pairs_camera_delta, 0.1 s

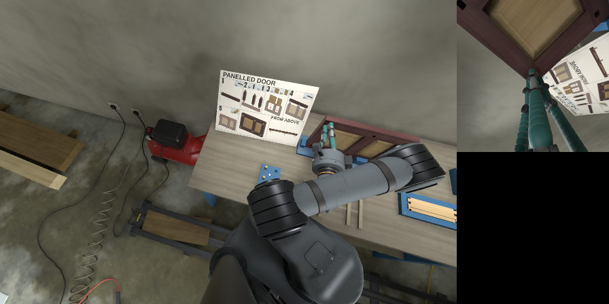R 393 -94 769, 29 -80 52, -5 53 84, 12. Base. Camera 1720, 0 -41 -91

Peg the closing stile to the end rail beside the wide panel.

position x=+2 y=-5 z=+2 rotation rx=+0.2 ry=+0.1 rz=+0.0 grip=-12 | base forward=+0 left=+0 turn_left=+0.0
